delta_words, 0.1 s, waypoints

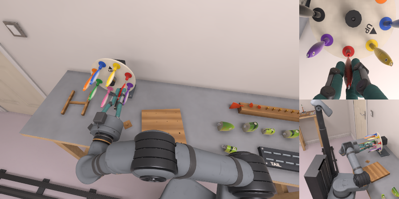R -119 469 397, 17 -1 98, -94 -30 16, 16. Base. Camera 669, 0 79 61, 100 0 0

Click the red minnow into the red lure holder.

R right 2 down 1 away 10 tipaway 1 close 16 B500500500
